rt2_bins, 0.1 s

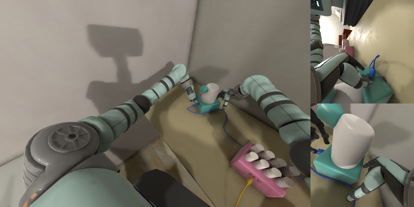R 666 -2 866, -24 10 -97, 85 50 -16, 58, tips 13 -9 104, 13 87 104, 6 37 62. L 597 121 866, 37 -39 -84, 76 65 3, 18, tips 13 -18 104, 12 -61 105, 6 -37 62. Base. Head 35 42. Camera 138 48 1349, 50 43 -75, 57 -82 -8

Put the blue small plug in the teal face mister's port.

0 128 128 128 128 128 128 70 128 128 128 128 128 128 128 128 128 126 129 131 123 126 132 200 128 128 128 128 128 128 128 128 128 128 128 128 128 128
